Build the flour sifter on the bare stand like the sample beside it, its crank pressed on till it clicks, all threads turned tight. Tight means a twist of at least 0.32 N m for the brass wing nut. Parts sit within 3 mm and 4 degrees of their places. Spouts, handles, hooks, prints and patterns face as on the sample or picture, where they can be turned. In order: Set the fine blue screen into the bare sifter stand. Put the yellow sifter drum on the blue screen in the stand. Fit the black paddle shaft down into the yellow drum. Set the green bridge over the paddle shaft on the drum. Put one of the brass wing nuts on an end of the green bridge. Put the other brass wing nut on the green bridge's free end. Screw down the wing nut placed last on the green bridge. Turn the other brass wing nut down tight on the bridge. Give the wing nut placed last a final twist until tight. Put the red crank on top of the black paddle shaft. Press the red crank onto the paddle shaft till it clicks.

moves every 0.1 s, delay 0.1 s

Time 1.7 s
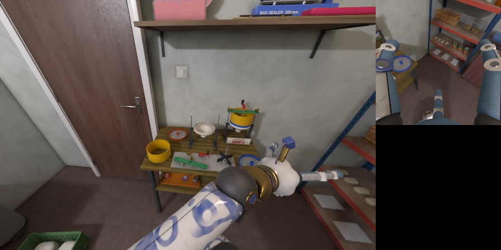C532 R575575310586532540529534411142t500418647i571541647m429541647e457576240

hold
R500497500
R500490500e500491500
R500482500e500482500
R501477500e500476500
R500478500e500477500
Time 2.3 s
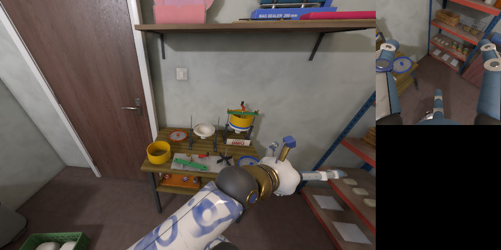C532 R575574310586532540529534411142t500418647i571541647m429541647e457577240

R500482500e499480500
R500491500
hold
hold
hold
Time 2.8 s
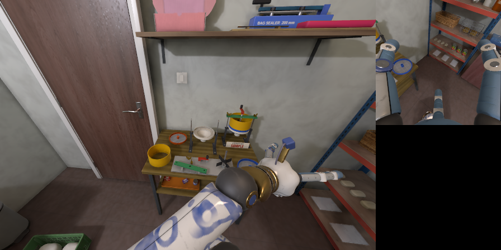C532 R575575310586532540529534411142t500418647i571541647m429541647e457576240

hold
B501500499
B506501494
B514501486
B522502477
B529502469
B536502463
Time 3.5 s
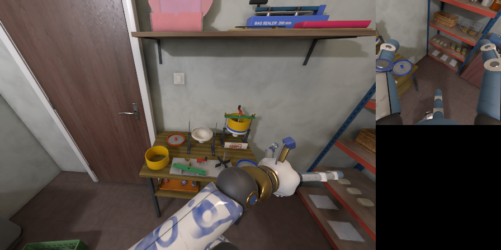C532 R575575310586532540529534411142t500418647i571541647m429541647e457576240

B541502458
B545502453
B548502450
B549502449
B549503449
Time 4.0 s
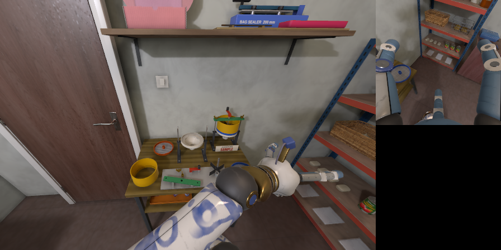C532 R575575310586532540529534411142t500418647i571541647m429541647e456576244

B547503451
B544502455
B539502459
B534502464
B527502472
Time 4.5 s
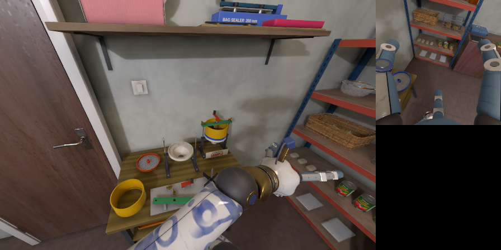C532 R575575310586532540529534411142t500418647i571541647m429541647e456576241

B520502480
B511501488
hold
R501499499
hold
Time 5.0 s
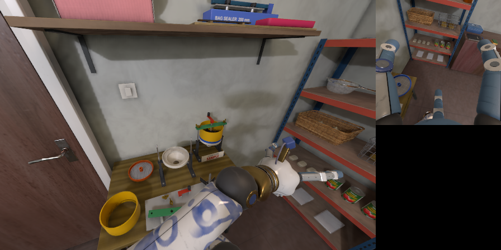C532 R575575310586532540529534411142t500418647i571541647m429541647e457576240

hold
hold
hold
Rt500499499i501501499m499501499
Rt500493496i507504496m493504496
